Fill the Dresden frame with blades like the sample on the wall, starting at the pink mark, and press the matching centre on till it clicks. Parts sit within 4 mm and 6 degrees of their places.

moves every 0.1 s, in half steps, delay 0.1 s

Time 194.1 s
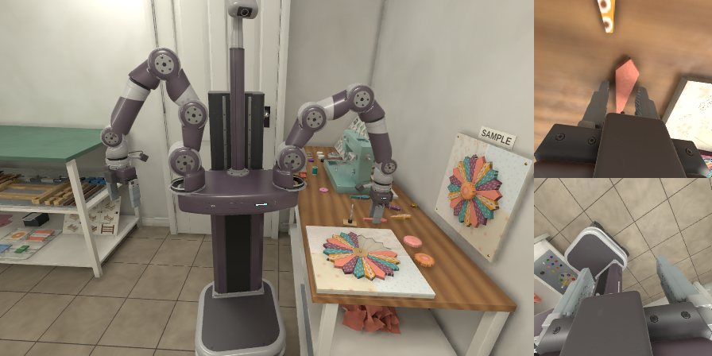C522 R379610464500600500410500544094e420498476 L610637491500600500492500400040e574520492

hold
L500500500500500500479
hold
hold
L498498499
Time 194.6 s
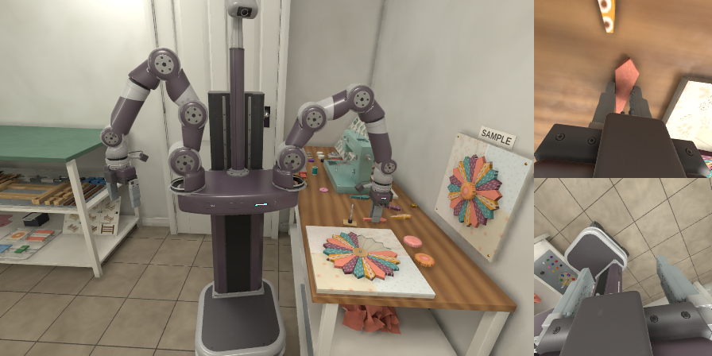C522 R379610464500600500410500544094e420498476 L610637491500600500492500400024e574520492

L498496499
L498486499500500500493
L500474497500498500504
L492460488500490500500
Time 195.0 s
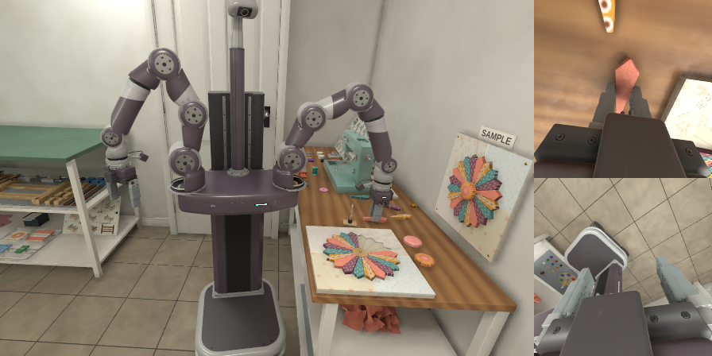C522 R379610464500600500410500544094e420498476 L610634491500600500492500400024e573518492

L482450474500478500500
L467456453500456500500
L452468430500434500500
L442482411500418500500
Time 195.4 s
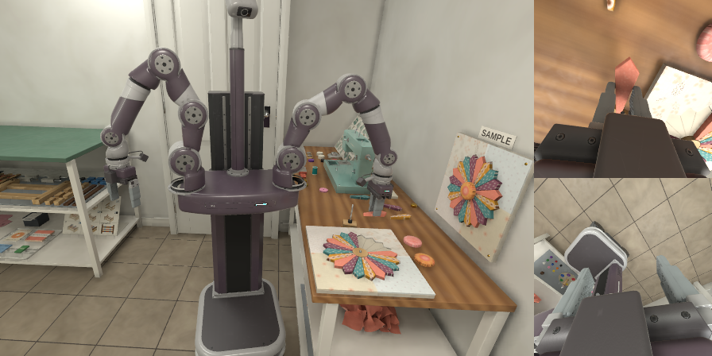C522 R379610464500600500410500544094e420498476 L602625478501600501533501405024e563511486

L434496399497408500500
L433506397497406500500
L436510405497410500500
L446514422497428500500
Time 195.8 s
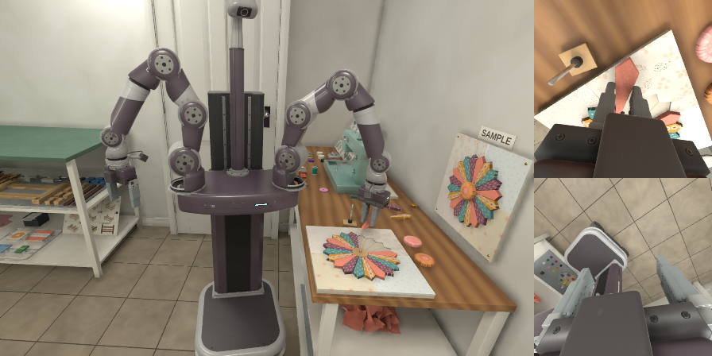C522 R379610464500600500410500544094e420498476 L587626457501600501585499447024e556509475

L462518440497446500500
L478516465497468500500
L489512485497486500500
L495508496499494502500
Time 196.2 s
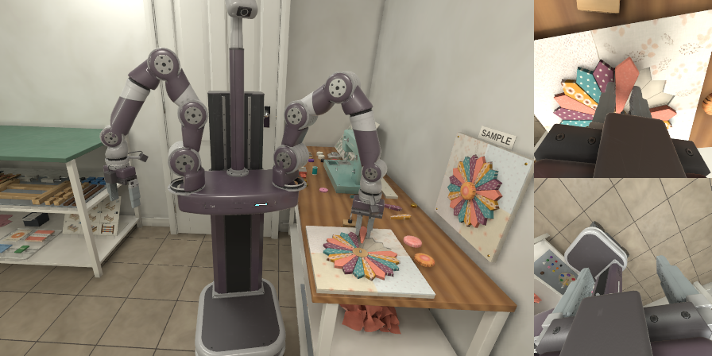C522 R379610464500600500410500544094e420498476 L583629451501600500594499465024e555511470

L500502500
hold
hold
L499506502500502500500
